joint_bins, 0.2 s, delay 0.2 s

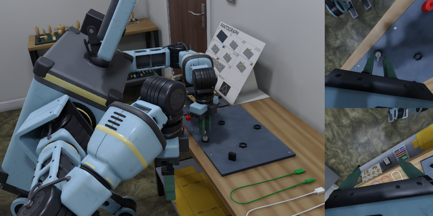R joints 147 81 -82 125 -67 114 -130, 349 -384 231, 0 -1 -100, 0 100 -1, 110. L joints 116 28 -84 109 87 -94 40, 462 84 54, 0 0 -100, 65 76 0, 25. Torso joints 340. Base. Camera 386 -996 744, -6 88 -48, 100 3 -8

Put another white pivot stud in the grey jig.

128 128 128 128 128 128 128 255 130 155 130 145 133 128 131 57 128 128 128 128
